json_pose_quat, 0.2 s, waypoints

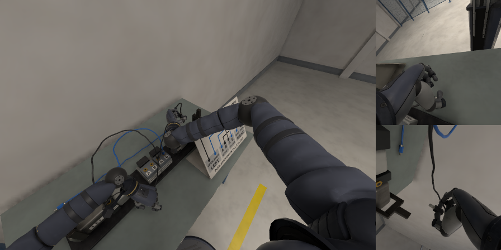R 679 -145 262, 61 -78 -14, 79 62 -6, 2, tips 19 34 106, 19 58 107, 7 45 63, -10 43 56, -22 41 51. L 328 98 64, -11 11 -99, 38 92 6, 16, tips 17 -25 106, 17 -69 107, 7 -44 74, -10 -40 66, -21 -39 59. Base. Camera 128 -22 746, 68 -19 -71, -27 -96 0
{"right": {"position": [0.679, -0.145, 0.262], "rotation": [0.581, 0.312, 0.686, -0.307], "gripper": 0.002, "thumb": [0.019, 0.034, 0.106], "index": [0.019, 0.058, 0.107], "middle": [0.007, 0.045, 0.063], "ring": [-0.010, 0.043, 0.056], "little": [-0.022, 0.041, 0.051]}, "left": {"position": [0.328, 0.098, 0.064], "rotation": [0.065, -0.190, -0.979, -0.044], "gripper": 0.016, "thumb": [0.017, -0.025, 0.106], "index": [0.017, -0.069, 0.107], "middle": [0.007, -0.044, 0.074], "ring": [-0.010, -0.040, 0.066], "little": [-0.021, -0.039, 0.059]}, "base": [0.000, 0.000, 0.000]}

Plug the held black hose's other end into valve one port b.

{"right": {"position": [0.679, -0.145, 0.222], "rotation": [0.586, 0.327, 0.675, -0.307], "gripper": 0.000, "thumb": [0.020, 0.049, 0.097], "index": [0.021, 0.043, 0.099], "ring": [-0.010, 0.044, 0.055]}, "left": {"position": [0.358, 0.095, 0.064], "rotation": [0.060, -0.164, -0.982, -0.074], "gripper": 0.017, "thumb": [0.017, -0.025, 0.107], "index": [0.017, -0.069, 0.108]}, "base": [0.000, 0.000, -0.001]}
